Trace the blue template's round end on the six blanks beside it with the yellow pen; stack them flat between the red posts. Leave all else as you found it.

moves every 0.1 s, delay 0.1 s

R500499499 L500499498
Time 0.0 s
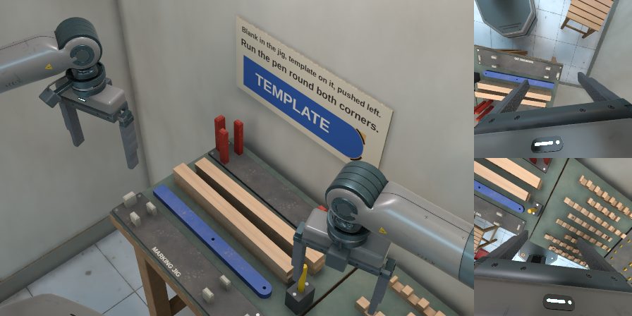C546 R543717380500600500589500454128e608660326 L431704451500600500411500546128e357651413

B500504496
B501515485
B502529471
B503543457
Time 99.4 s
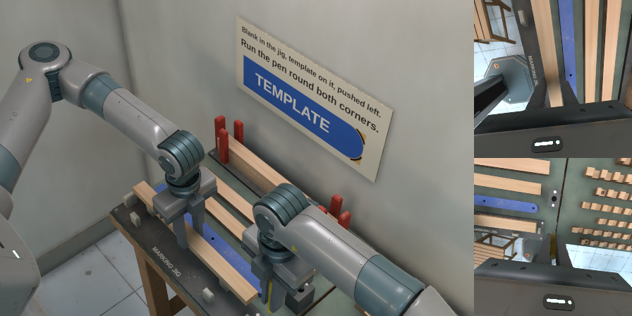C546 R516734383498600499567500425012e571669318 L472751430500600501574499567033e402670476

hold
hold
hold
hold
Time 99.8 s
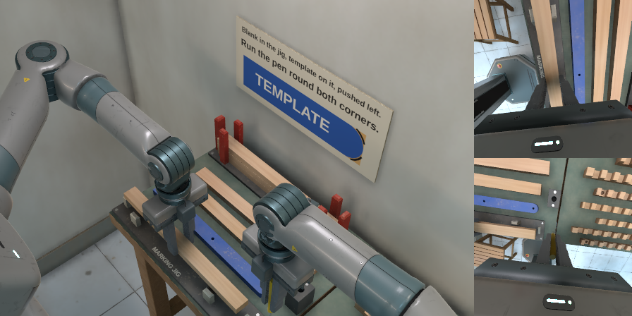C546 R516734383498600499567500425012e571669318 L469752428499600500574500567033e401670476

L499505499
L499511499
L499518500
L500520500
L499520499
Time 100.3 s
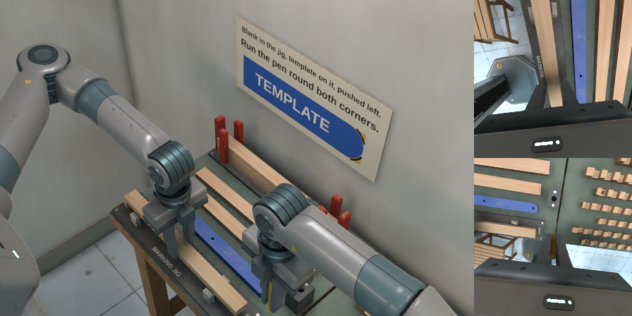C546 R516734383498600499567500425012e571669318 L469755428499600500574500567033e401672476

L499517499
L498511499
L499505500
L498501500
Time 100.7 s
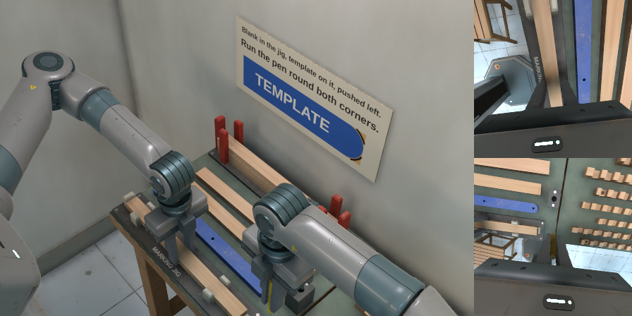C546 R516734383498600499567500425012e571669318 L469762428499600500574500567033e402676476

L498500500500500500500
hold
hold
L498500500500500500511
hold
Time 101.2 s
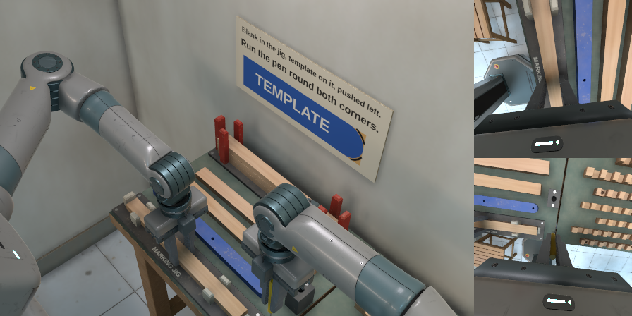C546 R516734383498600499567500425012e571669318 L469762428500600500574500567033e401677476

L499499500
hold
L500497499
L500493499
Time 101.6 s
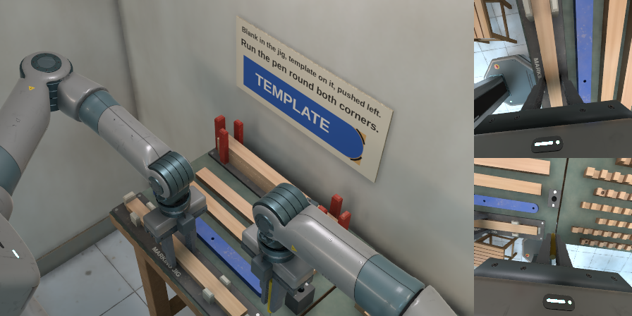C546 R516734383498600499567500425012e571669318 L468762428500600500574500567044e401677476

L500486499
L501474500
L504466503e501478498
L515470513
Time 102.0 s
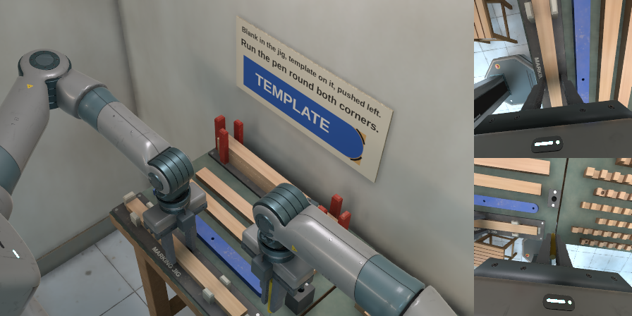C546 R516734383498600499567500425012e571669318 L468758428500600500574500567044e400675476

L527481523
L534492529
L533499528
L525502522
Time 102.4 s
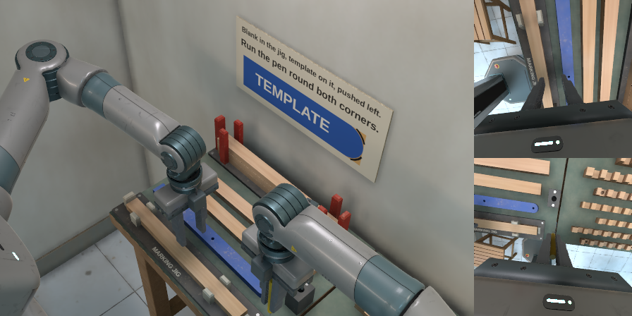C546 R516734383498600499567500425012e571669318 L476750435500600500574500567044e402670476

L517501514
L509500507
hold
hold
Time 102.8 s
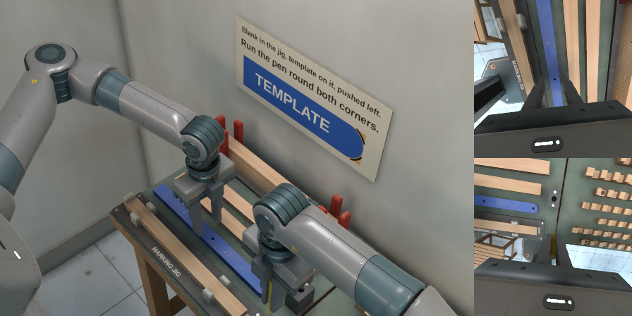C546 R516734383498600499567500425012e571669318 L483751441500600499574501567044e406671475

hold
hold
L499506499
L499514499
L499524499e504511500
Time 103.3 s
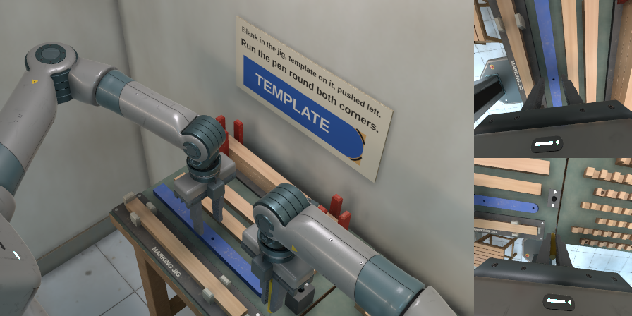C546 R516734383498600499567500425012e571669318 L483751442500600500574500567044e406671475

L500530499
L499528500
L499522499
L499513499
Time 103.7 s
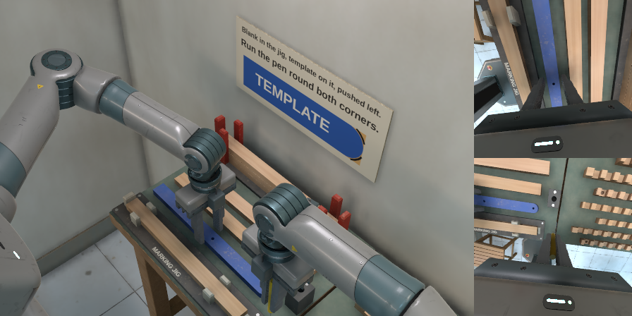C546 R516734383498600499567500425012e571669318 L483761442500600500574500567044e407675475

hold
hold
L500499499501500500460
L500499499501500500460
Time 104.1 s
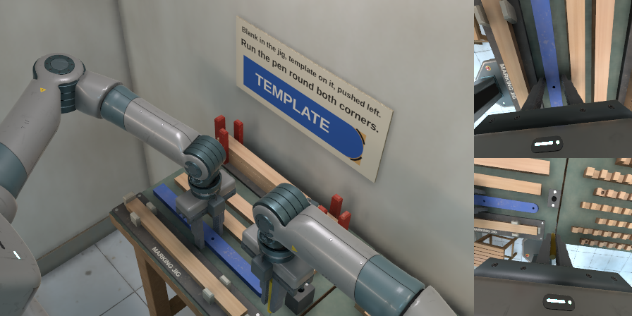C546 R516734383498600499567500425012e571669318 L483764442500600500574500567044e407677475

L499499499500500500460
L499499499500500500490
L499499500500500500490
L500499499500500500490
hold
L500499499
hold
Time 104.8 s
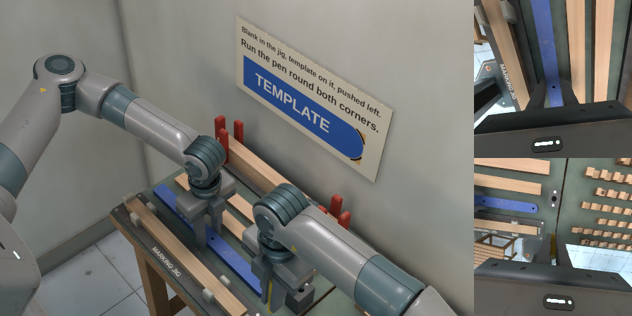C546 R516734383498600499567500425012e571669318 L483764442500600500574500567033e407677475

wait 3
L500494499
L500487499
L500477499
L498470498
L490467490
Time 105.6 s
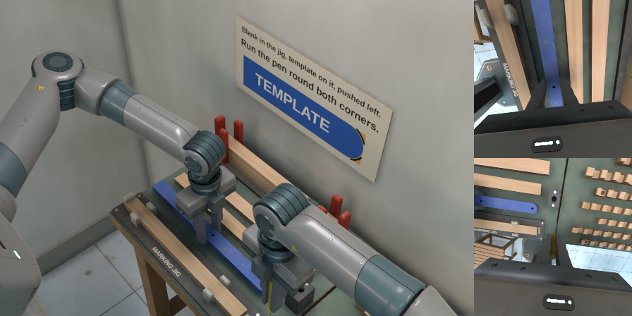C546 R516734383498600499567500425012e571669318 L483760442500600500574500567033e407676475

L481469481
L470478471e488486501
L465489466
L468498469
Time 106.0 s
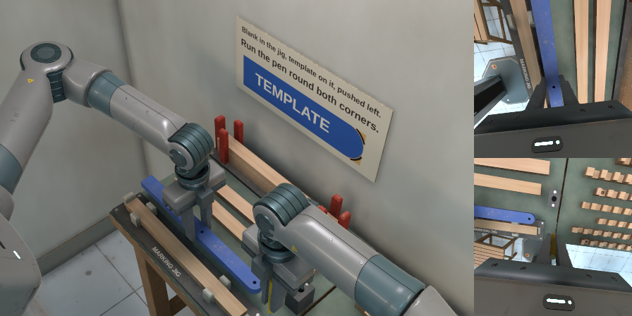C546 R516734383498600499567500425012e571669318 L476751435500600501574499567033e403670476

L476502477
L487502487
L494501494
hold
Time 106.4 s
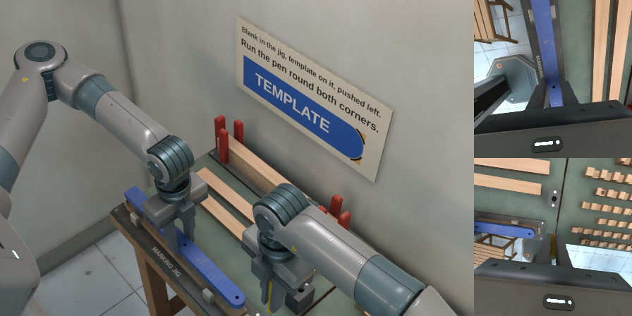C546 R516734383498600499567500425012e571669318 L469751428500600500574500567033e401670476

hold
hold
L500504499
L500510499
L500515499
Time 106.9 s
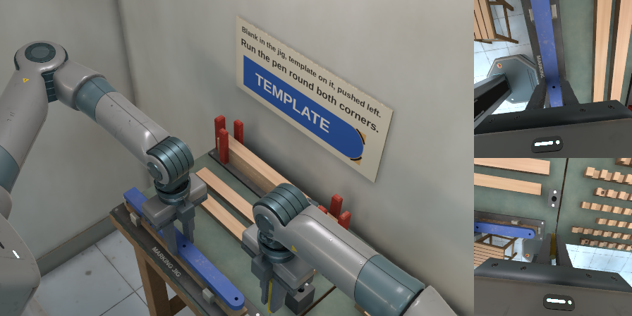C546 R516734383498600499567500425012e571669318 L469752428500600500574500567033e401670476

L500515499
L499510500
L498505500
hold
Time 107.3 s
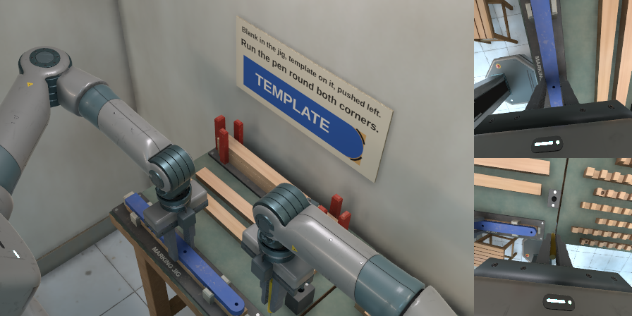C546 R516734383498600499567500425012e571669318 L469757428500600500574500567033e401674476

hold
hold
R496501505
R490503511
R482506521
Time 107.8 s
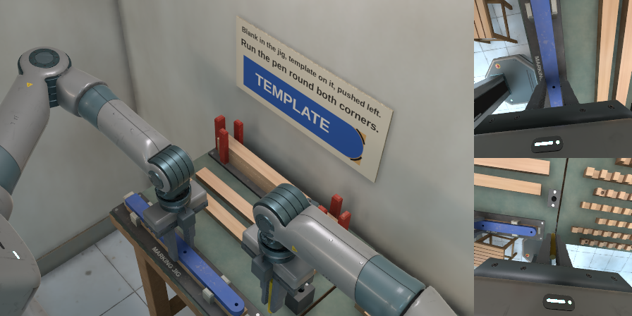C546 R516734383498600499567500425012e571669318 L469757428500600500574500567033e401674476

R476508528
R475511528
R477514523
R483515514
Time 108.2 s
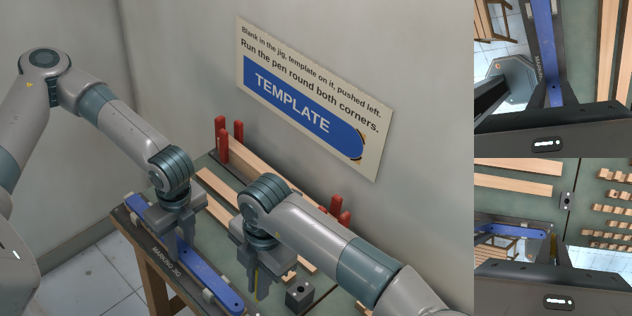C546 R509737392498600498567500425012e566671329 L469757428500600500574500567033e401674476

R488514506
R493510501
R496506498
R498504497
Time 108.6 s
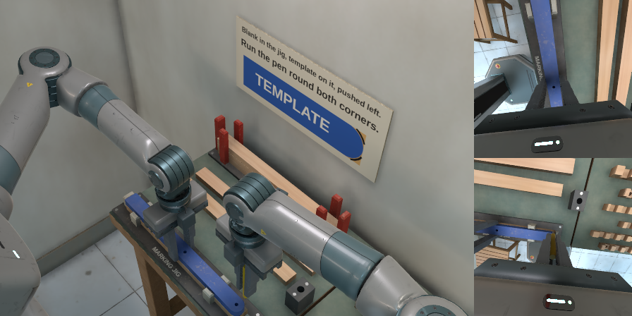C546 R504742395498600499567500425012e563674335 L469757428500600500574500567033e401674476

R499504497
R500503497
R500501496
R500501495
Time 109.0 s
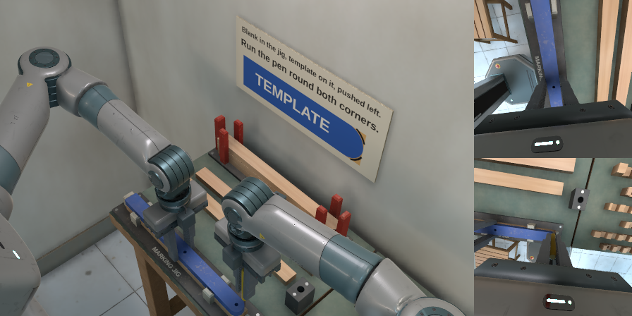C546 R504743395498600499567500426012e564675334 L469757428500600500574500567033e401674476

R499501493
R499501493
R498501493
R497500493
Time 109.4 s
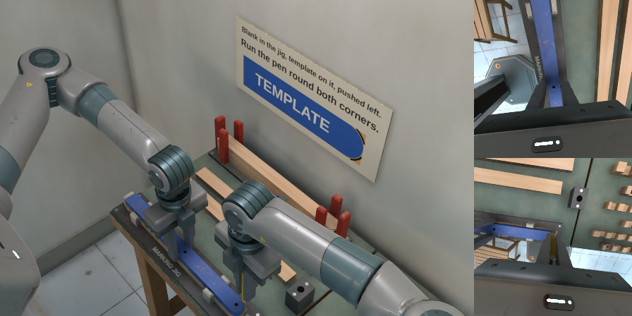C546 R504743393499600500567501425012e564675333 L469757428500600500574500567033e401674476

R497500494
R496498494
R495497494
R494496494
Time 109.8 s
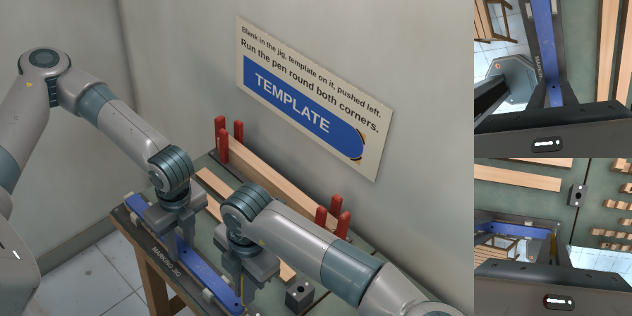C546 R503743392499600499567500425012e564675333 L469757428500600500574500567033e401674476

R493496495
R494498496
R495500498
R497502499
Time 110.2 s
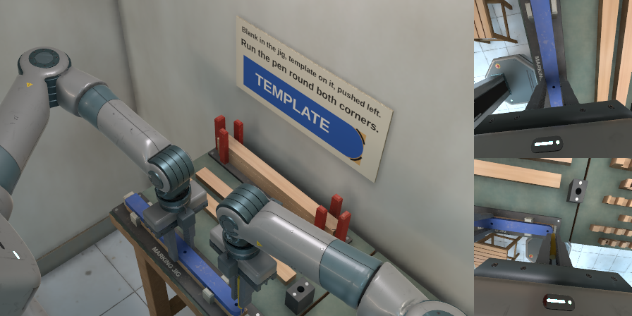C546 R502743390499600499567500425012e564674333 L469757428500600500574500567033e401674476

R498503499
R497503499
R495501499
R494501499
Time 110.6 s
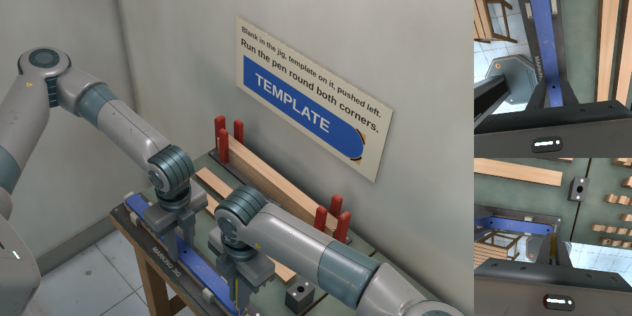C546 R501743389498600498567500425012e564675333 L469757428500600500574500567033e401674476

R493501500
R493501501
R493501501
R493501502 L498499500
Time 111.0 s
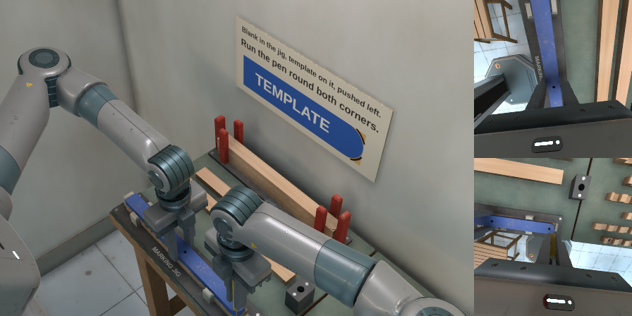C546 R499743389499600498567499425012e563675335 L469757428500600500574500567033e401674476

R493500502
R494498502e499497502 L498499500
R495496500
R497490496
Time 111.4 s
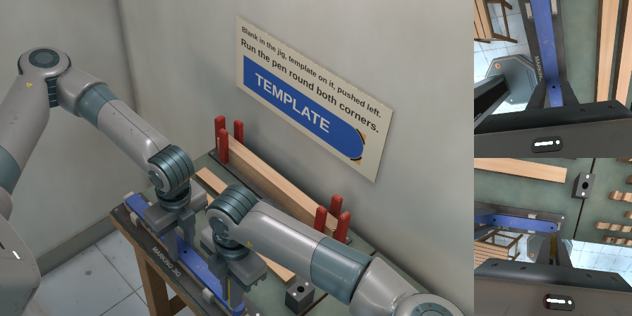C546 R497743390498600498567500426012e563675336 L469757428500600500574500567033e401674476

R501484492
R514479487
R528479484
R541483484
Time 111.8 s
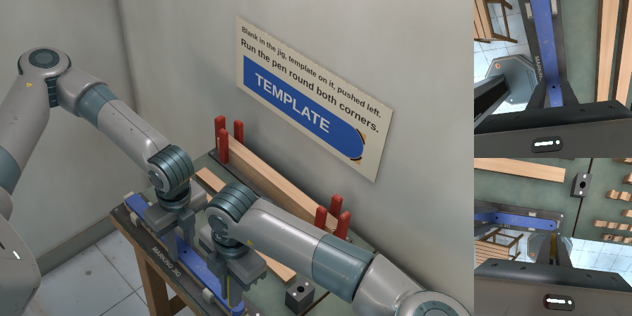C546 R498739388498600499567500426012e564671334 L469757428500600500574500567033e401674476

R545489485
R538493489
R527496492
R514497496
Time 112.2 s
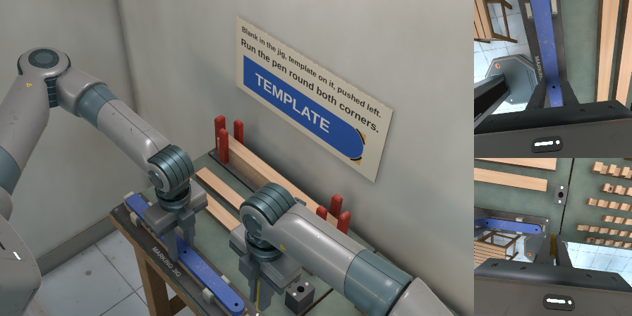C546 R512735384498600499567501426012e570670321 L469757428500600500574500567033e400674476

hold
hold
hold
L499497500
